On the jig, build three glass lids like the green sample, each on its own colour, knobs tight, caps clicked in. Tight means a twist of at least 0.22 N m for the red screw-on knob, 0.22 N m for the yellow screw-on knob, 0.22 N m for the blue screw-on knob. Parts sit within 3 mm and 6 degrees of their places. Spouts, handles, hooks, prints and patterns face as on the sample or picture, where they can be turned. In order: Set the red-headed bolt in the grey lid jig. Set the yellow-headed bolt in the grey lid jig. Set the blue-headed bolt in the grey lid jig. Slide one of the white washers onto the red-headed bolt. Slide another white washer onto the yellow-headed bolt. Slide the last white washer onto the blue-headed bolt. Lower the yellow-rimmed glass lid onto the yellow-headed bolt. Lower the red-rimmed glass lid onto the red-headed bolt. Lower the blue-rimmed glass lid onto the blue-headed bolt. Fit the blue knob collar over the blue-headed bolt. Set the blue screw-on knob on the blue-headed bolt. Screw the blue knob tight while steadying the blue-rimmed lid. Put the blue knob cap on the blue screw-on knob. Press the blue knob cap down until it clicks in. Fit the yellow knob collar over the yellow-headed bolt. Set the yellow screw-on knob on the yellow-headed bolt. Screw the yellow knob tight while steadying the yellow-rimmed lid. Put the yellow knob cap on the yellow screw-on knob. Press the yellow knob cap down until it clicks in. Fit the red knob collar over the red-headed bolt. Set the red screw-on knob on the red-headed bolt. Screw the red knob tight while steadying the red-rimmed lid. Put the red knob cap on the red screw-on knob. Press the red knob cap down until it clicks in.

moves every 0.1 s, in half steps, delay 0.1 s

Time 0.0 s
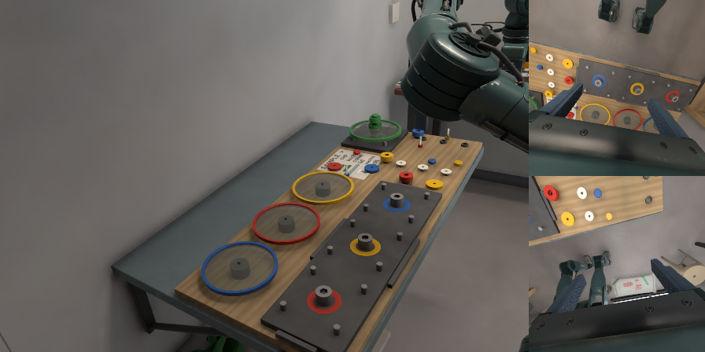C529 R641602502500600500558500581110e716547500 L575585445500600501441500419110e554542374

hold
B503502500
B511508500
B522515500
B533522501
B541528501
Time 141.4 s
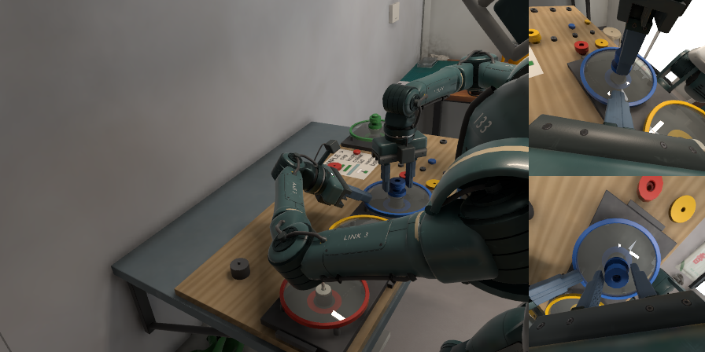C529 R567639469500600500596500529046e627588515 L550643467584552515517501401000e506612384

R499502502500384500500e496490499
R499500502500384500500
R498500503500384500500
R499502502500386500500
R499502502500386497500
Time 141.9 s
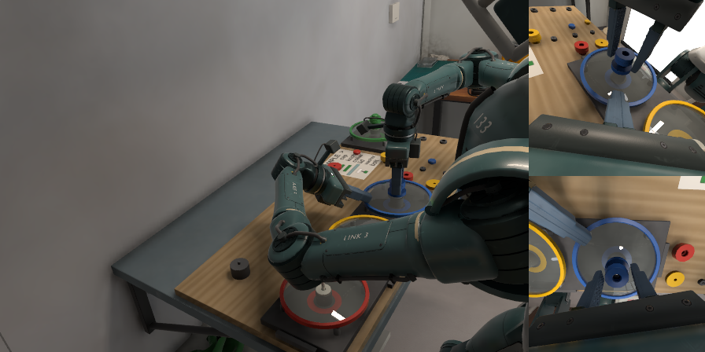C529 R567639469500600500524500597046e627586516 L550643467584552515517501401000e506612384

R499502502501394498500
R499502502500430500500
hold
hold
hold
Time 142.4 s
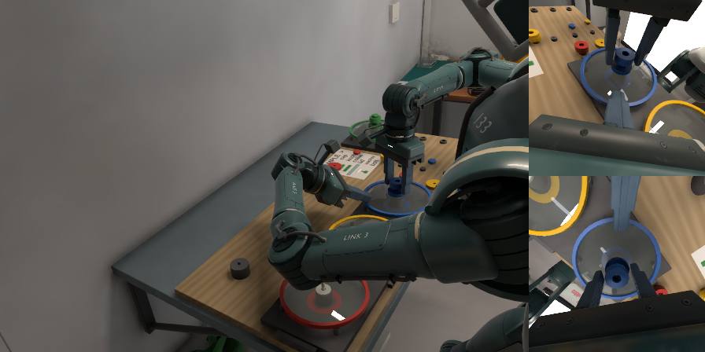C529 R567639469500600500454500589046e626586516 L550643467584552515517501401000e506612384

R499500502500500500460
R499500502500500500460
R499500502500500500460
R499502502500500500465
hold
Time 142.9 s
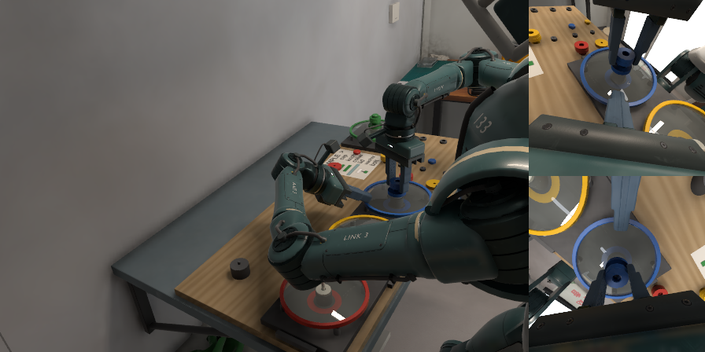C529 R567639469500600500454500589034e626586516 L550643467584552515517501401000e506612384

hold
R499502502498524499500e502494501
R499502502498568499500
R499502502500602500500
R499502502500614500500
R499502502500616500500
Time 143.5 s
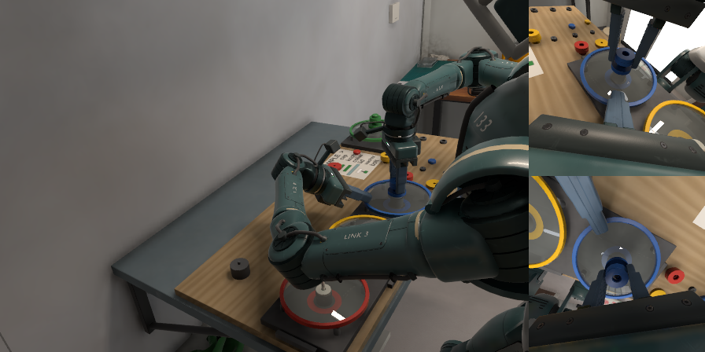C529 R567639469500600500504500600034e626586516 L550643467584552515517501401000e506612384

R499502502500614500500
R499502502500614500500e502502501
R499502502500616500500
R499502502500616500500
R499502502502616501500
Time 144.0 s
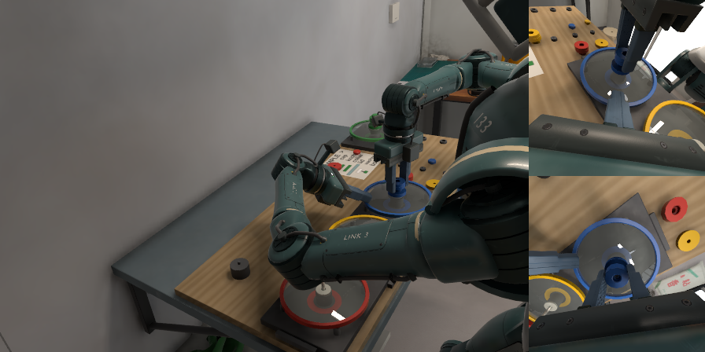C529 R567639469500600500588500548034e626587516 L550643467584552515517501401000e506612384

R499502502502616501500
R499502502499616502500e503500500
R499502502499616502500
R499502502500616500500
R499502502500616500500
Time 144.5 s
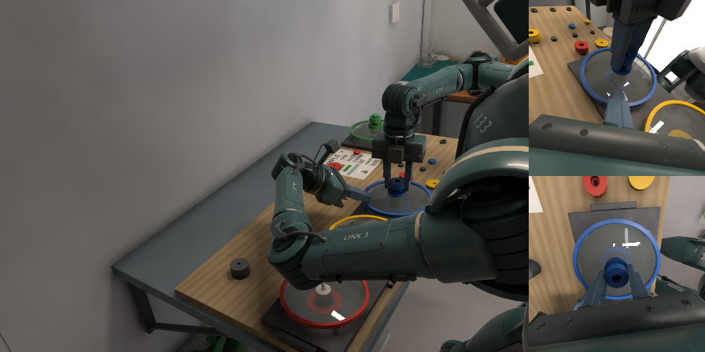C529 R567639469500600500586500449034e626588515 L550643467584552515517501401000e506612384

R499502502502616501500
R499502502502616501500
R500502503502614501500
R500502503499614502500e504504498
R499502502500616500500
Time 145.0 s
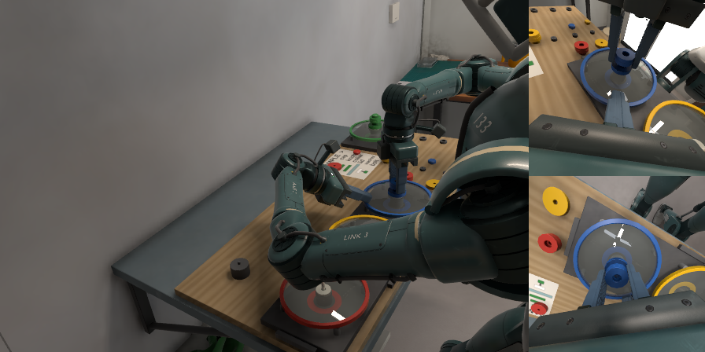C529 R567639469500600500500500400034e626591515 L550643467584552515517501401000e506612384

R499502502502616501500
R499502502502616501500
R498502503500616500500e500502500
R498502503502616501500
R498502503502614501500
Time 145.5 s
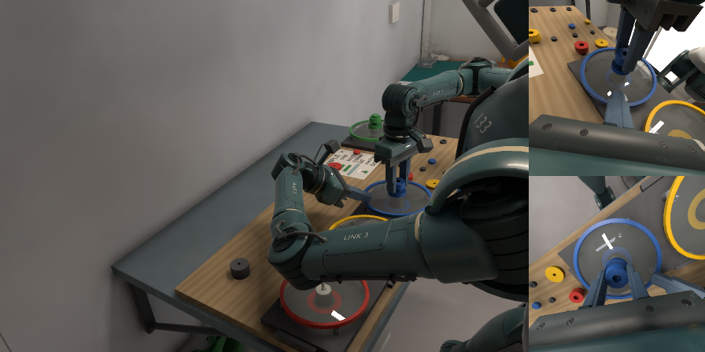C529 R567639469500600499414500449033e627592515 L550643467584552515517501401000e506612384

R500504503500616500500
R500504503500618500500
R500504503500616500500
R500504503500592500500
R500504503500548500500e500496500
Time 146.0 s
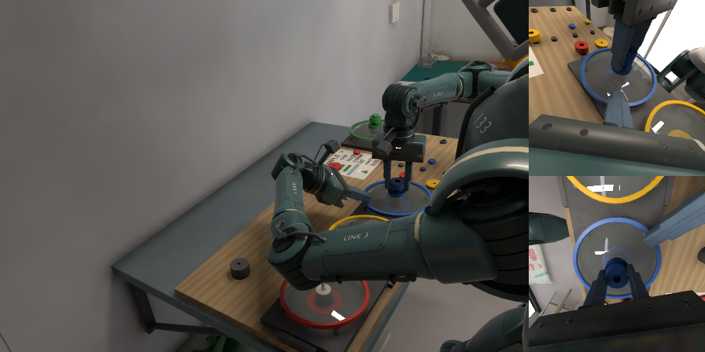C529 R567639469500600500411500546033e626594514 L550643467584552515517501401000e506612384

hold
hold
R500504503500502500500
hold
hold
R500504503500500500513
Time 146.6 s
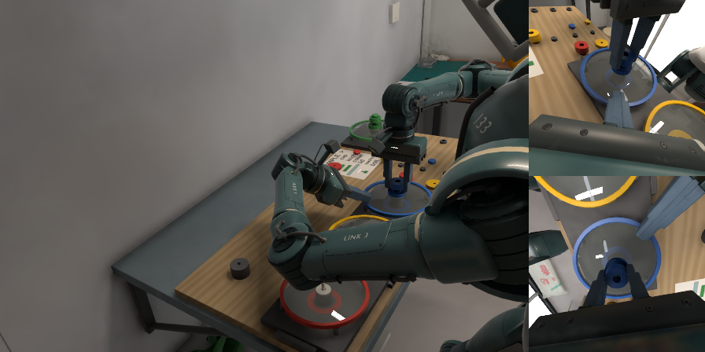C529 R567639469500600500418500557033e626594514 L550643467584552515517501401000e506612384

hold
hold
hold
R499500502500476500500
R499500502500434500500
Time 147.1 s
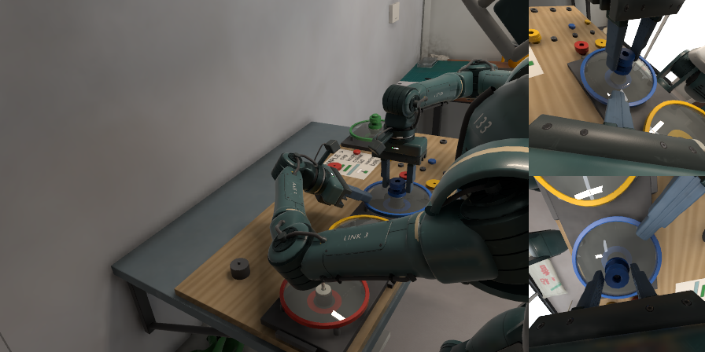C529 R567640469500600500417500556046e627594514 L550643467584552515517501401000e506612384

R499500502498402499500
R497500500498390499500
R497502500500390500500
R499502502500390500500
R499502502500390500500e499486502
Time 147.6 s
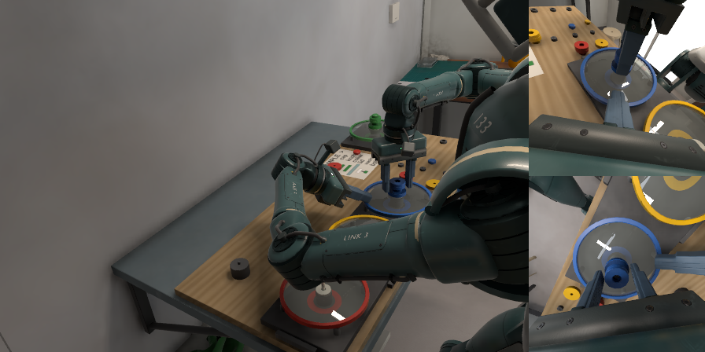C529 R567640469500600500404500471046e627593515 L550643467584552515517501401000e506612384

R499502502500390500500
R499500502500390500500
R499500502498390499500
R499500502498390499500
R499502502500390500500
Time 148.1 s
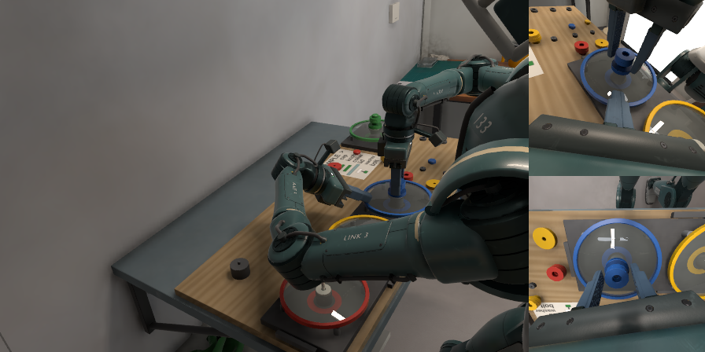C529 R567639469500600500472500404046e627591515 L550643467584552515517501401000e506612384

R499502502500390500500
R499502502500390500500
R499502502500414500500e497488500
R500500503500456500500
R500500503
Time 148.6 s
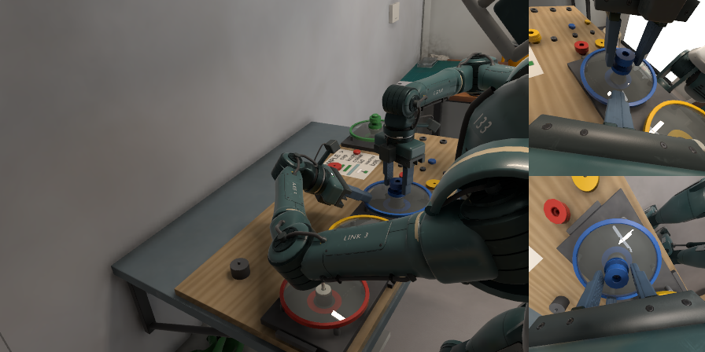C529 R567640469500600500555500417046e626590515 L550643467584552515517501401000e506612384

hold
hold
R499502502500500500460
R499502502500500500460
R499502502500500500460
hold
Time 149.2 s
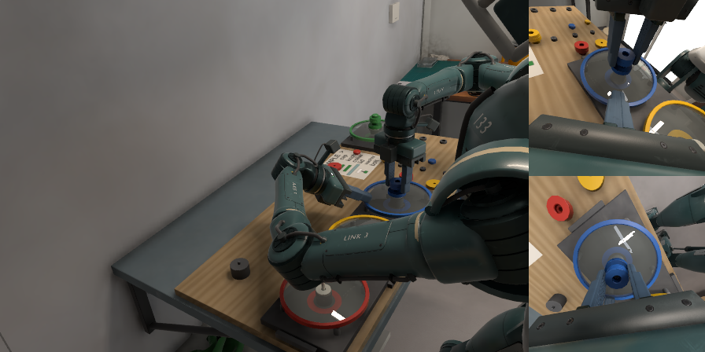C529 R567640469500600500557500418036e627589515 L550643467584552515517501401000e506613384

hold
hold
R499502502500524500500
R499502502500566500500
R499502502500596500500
R499502502500608500500
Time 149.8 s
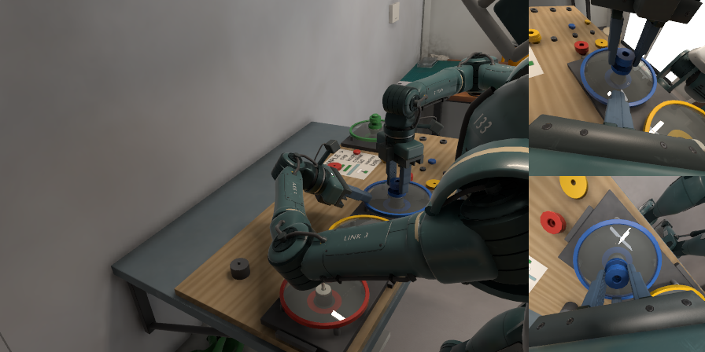C529 R567640469500600500530500405035e627589515 L550643467584552515517501401000e506613384

R499502502500610500500
R499502502500612500500
R499502502500612500500
R498502503500610500500
R498502503500586500500
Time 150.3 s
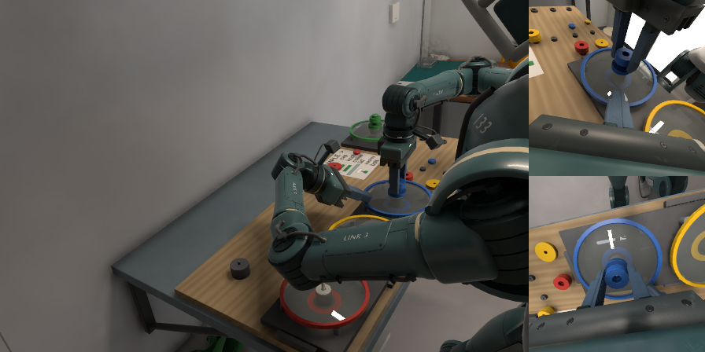C529 R567640469500600500439500421036e626592515 L550643467584552515517501401000e506613384

R498502503500546500500
R499502502500516500500
hold
hold
hold
R498502503500520500500
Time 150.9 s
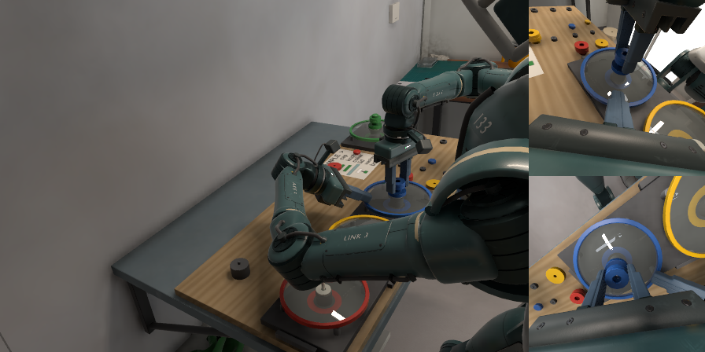C529 R567640469500600500418500443035e626593515 L550643467584552515517501401000e506613384

R498502503500536500500e502494501
R498502503500530500500
R500502503500514500500
hold
hold
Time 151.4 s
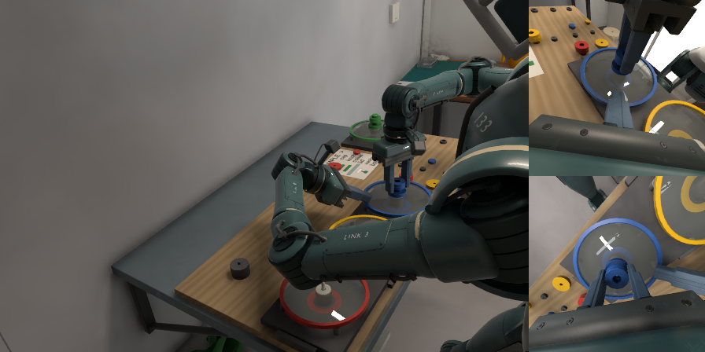C529 R567640469500600500410500457035e627592515 L550643467584552515517501401000e506612384

R499502502500522500500
R499502502500538500500
R499502502500530500500
R500502503500514500500
hold
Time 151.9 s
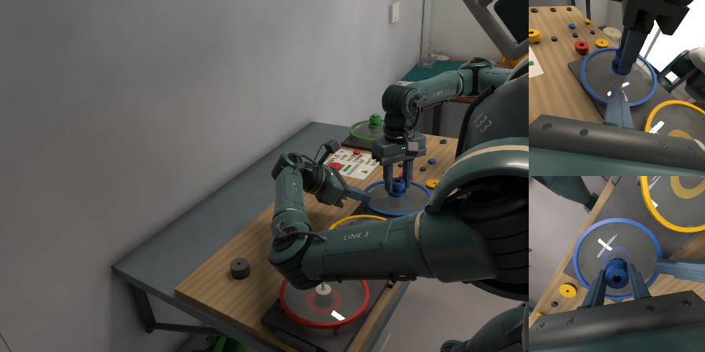C529 R567640469500600500404500473035e627592515 L550643467584552515517501401000e506612384

hold
R500502503500522500500
R500502503500538500500
R500502503500530500500
hold
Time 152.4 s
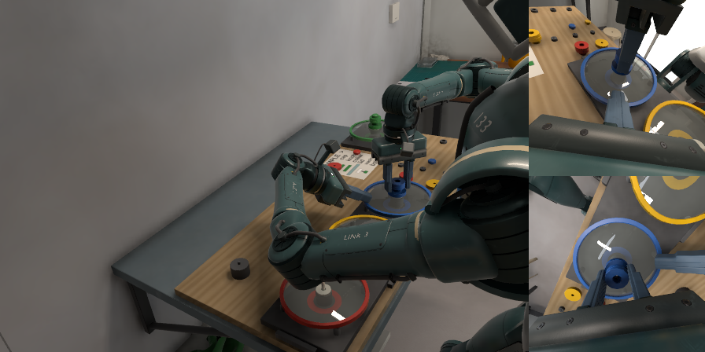C529 R567640469500600500401500486035e627593515 L550643467584552515517501401000e506612384

hold
R500502503500522500500
R500502503500538500500
R499502502500532500500
hold
